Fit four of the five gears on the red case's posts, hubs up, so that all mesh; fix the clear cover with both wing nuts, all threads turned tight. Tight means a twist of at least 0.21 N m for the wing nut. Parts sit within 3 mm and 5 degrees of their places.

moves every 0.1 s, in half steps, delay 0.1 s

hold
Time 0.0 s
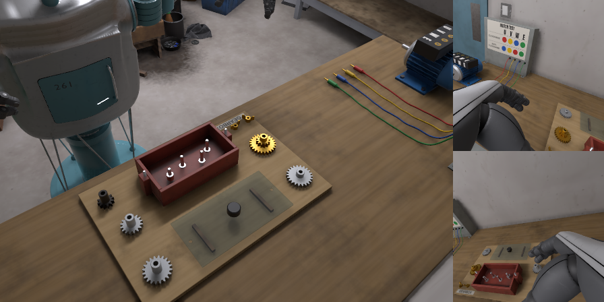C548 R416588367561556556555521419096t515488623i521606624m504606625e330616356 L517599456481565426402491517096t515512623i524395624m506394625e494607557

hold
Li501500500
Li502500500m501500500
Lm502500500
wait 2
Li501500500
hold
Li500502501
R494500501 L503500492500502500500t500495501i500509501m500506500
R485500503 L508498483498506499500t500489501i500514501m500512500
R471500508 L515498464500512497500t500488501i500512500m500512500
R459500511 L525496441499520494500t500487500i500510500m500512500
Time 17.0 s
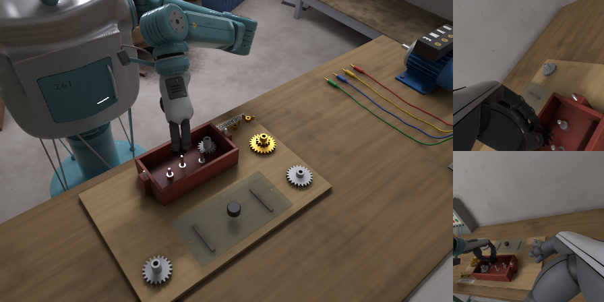C548 R400588371561556556555521419096t515488623i521606624m504606625e317618361 L488633380500600497465503593009t515466624i524440625m506444625e515617459

L546518525
L525518514
L509512505
hold
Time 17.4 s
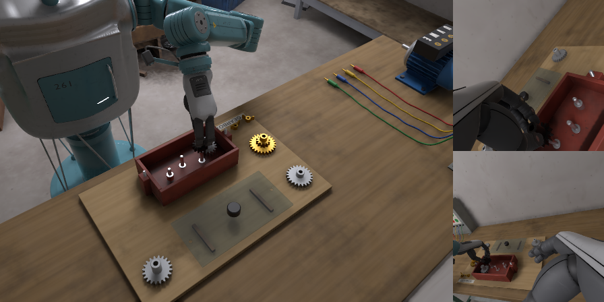C548 R400588371561556556555521419096t515488623i521606624m504606625e317618361 L495636384501600498463502593009t515466624i524440625m506444625e518620465

hold
Lt500486495i499509497
L500502500500508500500
L500506500500514500500
L502508501501516498500
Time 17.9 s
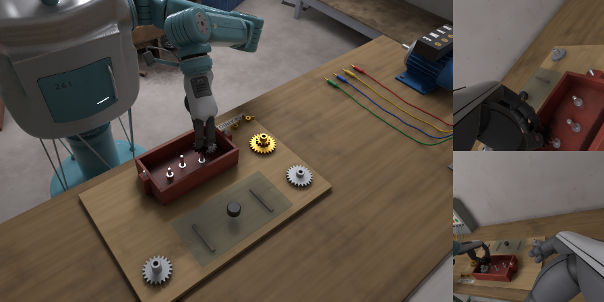C548 R400588371561556556555521419096t515488623i521606624m504606625e317618361 L495637384501600498466503594009t515466624i524440625m506444625e518621466

L500508500501516498500
L500508500500512500500
L502510501
L502512501
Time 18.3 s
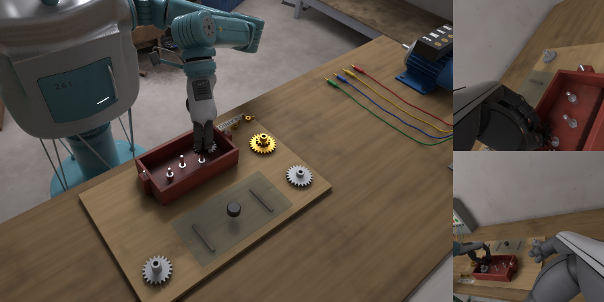C548 R400588371561556556555521419096t515488623i521606624m504606625e317618361 L495639384501600498476502597009t515466624i525440625m506444625e519623468

L500512500
L498510499
L500510500
L500510500
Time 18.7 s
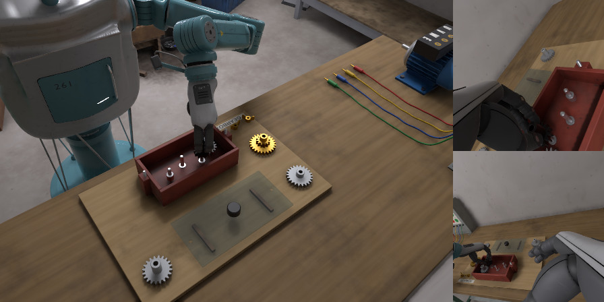C548 R400588371561556556555521419096t515488623i521606624m504606625e317618361 L495641384501600498476502597009t515466624i525440625m506444625e519624468

L500510500
L500510500
L500512500
L500512500
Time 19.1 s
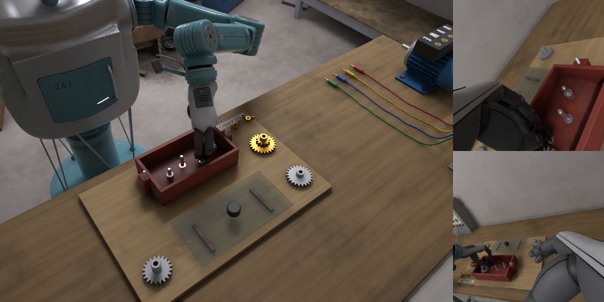C548 R400588371561556556555521419096t515488623i521606624m504606625e317618361 L495643384501600498476502597009t515466624i525440625m506444625e519625469

L500510500
L500510500
L500510500
L500510500e502498504
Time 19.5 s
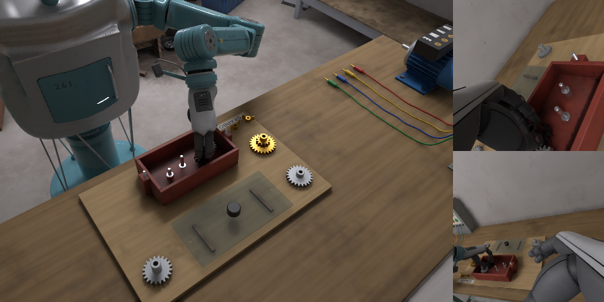C548 R400588371561556556555521419096t515488623i521606624m504606625e317618361 L495646384501600498476502597009t515466624i525440625m506444625e519627469

L500510500i498509497m500505498
L500506500
hold
L500500500
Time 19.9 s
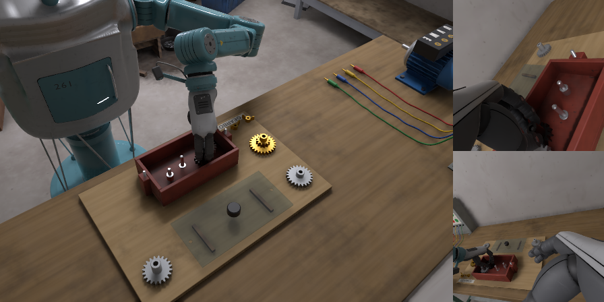C548 R400588371561556556555521419096t515488623i521606624m504606625e317618361 L495647384501600497476503597009t515466624i524441625m506443625e520626470

hold
hold
hold
hold
hold
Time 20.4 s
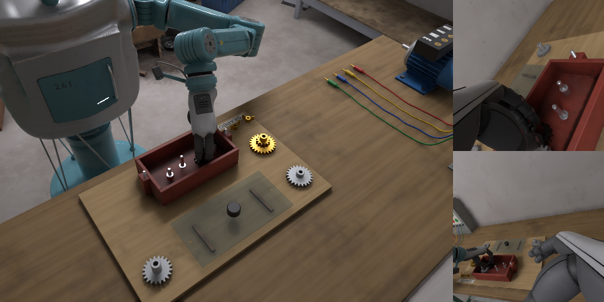C548 R400588371561556556555521419096t515488623i521606624m504606625e317618361 L495647384501600498476502597009t515466624i524441625m506443625e520626470

L500500500t500493498i499505498m500503499
L500498500t501500500i500501500m500501500
Lt500501500i500499500m500499500
L500494500t500501500i500498500m500498500
L500480500t500501500i500498500m500497500
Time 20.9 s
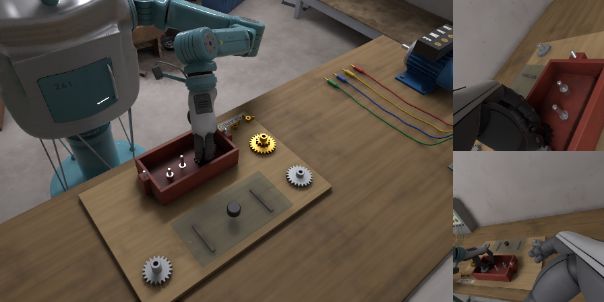C548 R400588371561556556555521419096t515488623i521606624m504606625e317618361 L495646384501600498476502597013t515468624i525439625m506442626e520626469

L502462501t500502500i500497500m500497500
L515442507500496500500t500508500i500492500m500490500
L536436515500490500500t500512500i499489500m500486500
L566458528502482501500t500509500
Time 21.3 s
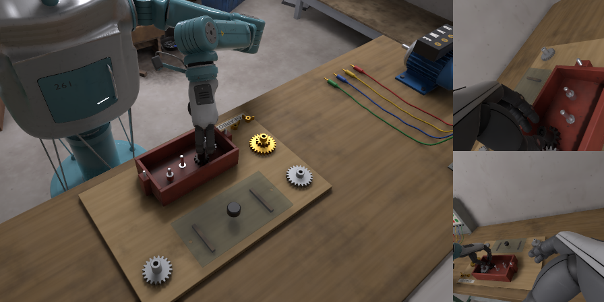C548 R400588371561556556555521419096t515488623i521606624m504606625e317618361 L497637385501600498474503596024t515473624i525433625m506434626e520621469

L589488538502476501500
L600504544502474501500
L600508544503474500500
L591508540503476500500e510498546
